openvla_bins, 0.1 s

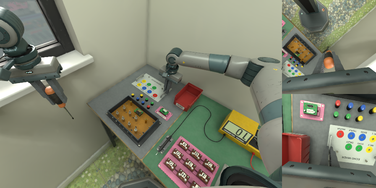R 167 -20 825, -1 65 76, -73 -53 44, 6. L -312 22 473, 0 66 75, -98 16 -13, 29. Base. Head -12 49. Camera 630, 0 -66 -76

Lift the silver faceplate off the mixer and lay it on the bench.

128 128 128 127 128 128 0 128 128 128 128 128 128 0 128 128 128 128 128
